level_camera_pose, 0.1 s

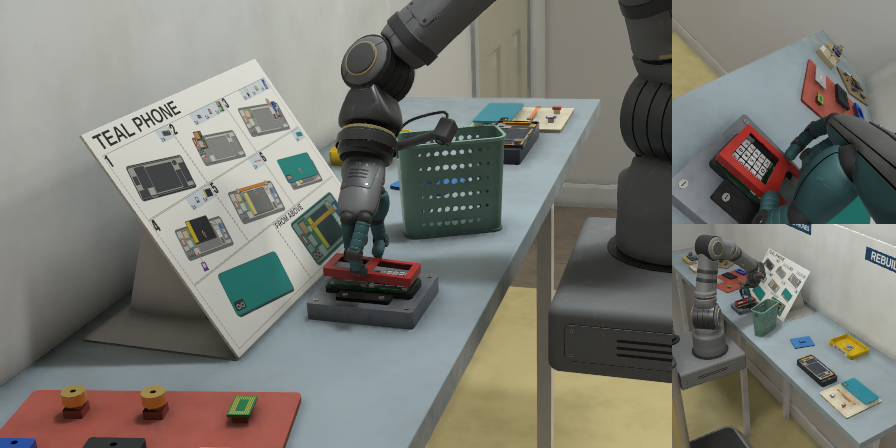R 6 398 961, 1 100 -1, -37 0 -93, 23, tips 14 14 91, 14 63 92, 5 38 54. Base. Camera 440, -2 34 94, 100 7 0
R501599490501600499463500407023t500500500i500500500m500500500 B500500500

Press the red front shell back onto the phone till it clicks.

R501601490502600499463500407008t500510497i501489496m500500501
